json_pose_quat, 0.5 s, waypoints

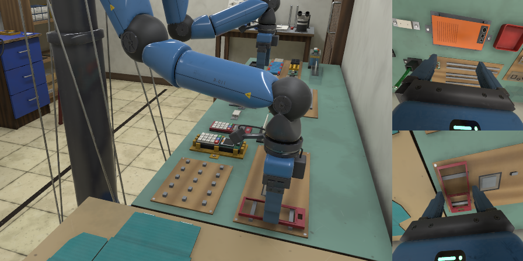R 568 -309 28, 0 0 -100, -5 100 0, 67. L 407 383 137, 0 0 -100, 0 100 0, 94. Base. Camera 608 -871 440, -31 85 -42, 93 35 2
{"right": {"position": [0.568, -0.309, 0.028], "rotation": [0.001, 0.024, -1.000, 0.002], "gripper": 0.067}, "left": {"position": [0.407, 0.383, 0.137], "rotation": [0.000, 0.000, -1.000, 0.000], "gripper": 0.094}, "base": [0.000, 0.000, 0.000]}

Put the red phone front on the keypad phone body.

{"right": {"position": [0.567, -0.309, 0.021], "rotation": [0.002, 0.019, -1.000, -0.002], "gripper": 0.027}, "left": {"position": [0.407, 0.383, 0.136]}, "base": [0.000, 0.000, 0.001]}
